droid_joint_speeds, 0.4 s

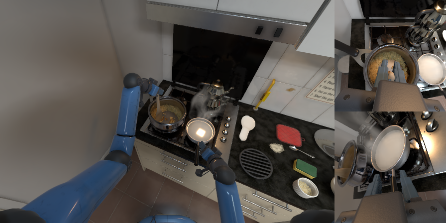R joints -1 -25 125 6 -45 37, 464 -196 200, 82 8 -57, -32 -76 -56, 42. L joints -8 34 91 21 -85 -25, 711 42 365, 54 -45 -71, -64 -77 0, 14. Torso joints 839. Base. Head 0 50. Camera 109 0 911, 64 0 -77, 0 -100 0

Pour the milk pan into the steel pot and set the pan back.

[0.00, 0.01, -0.01, -0.01, 0.00, 0.01, 0.55, -0.31, -0.12, 0.21, -0.20, 0.00, 0.26, 1.00, 0.000, 0.000, 0.000, 0.000, 0.00, 0.00]
